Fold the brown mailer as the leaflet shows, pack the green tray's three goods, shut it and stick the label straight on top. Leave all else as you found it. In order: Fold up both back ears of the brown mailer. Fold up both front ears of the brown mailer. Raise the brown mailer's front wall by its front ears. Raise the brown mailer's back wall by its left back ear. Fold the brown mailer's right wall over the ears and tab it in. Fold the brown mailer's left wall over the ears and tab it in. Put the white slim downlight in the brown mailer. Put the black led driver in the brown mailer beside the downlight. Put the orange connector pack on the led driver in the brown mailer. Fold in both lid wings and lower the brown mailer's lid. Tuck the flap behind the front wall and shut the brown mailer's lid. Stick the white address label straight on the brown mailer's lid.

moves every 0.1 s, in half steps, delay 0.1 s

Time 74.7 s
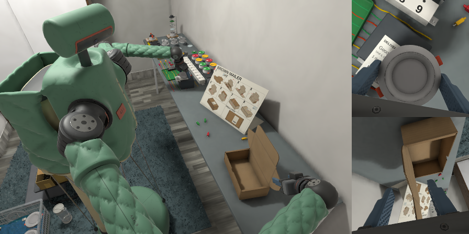C540 R596693379490570571401500486055e493657274 L508713625528594520558500418094e365651621

L529502369498510499500e573478529
L529502369498510499500e582472532
L529502369498508499500e599468533
L531502371498508499500e615458534
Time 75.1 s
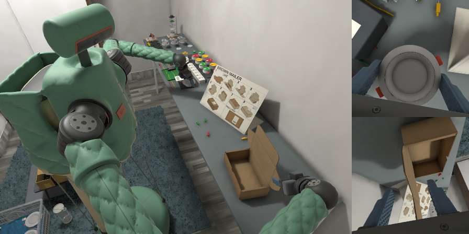C540 R596693379490570571401500486055e493657274 L515713596529594519552501415094e377648626

L534502374500510500500e634446534
L535502377500510500500e650432531
L538500382498508499500e666420522
L535502389497508501500e671414511
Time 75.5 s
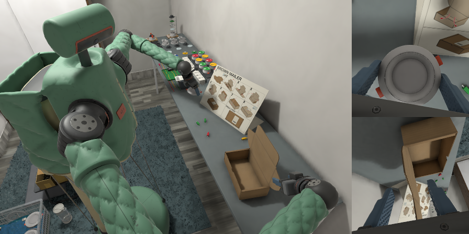C540 R596693379490570571401500486055e493657274 L522713568531594517546501411094e402637633

L534500400499508502500e671412499
L532500405500508500500e664424488
L533502408498508499500e656438474
L537502403498508499500e666442459
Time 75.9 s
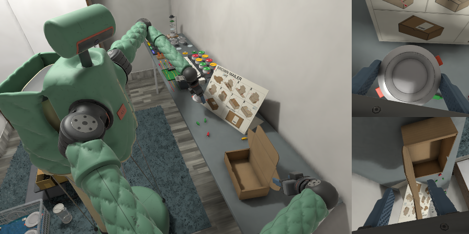C540 R596693379490569571401500486055e493657274 L530713546531594515541501409094e436621633

L541500398498508499500e670442445
L543500392500508500500
L543502386500508500500
L546502382498510499500e656466411
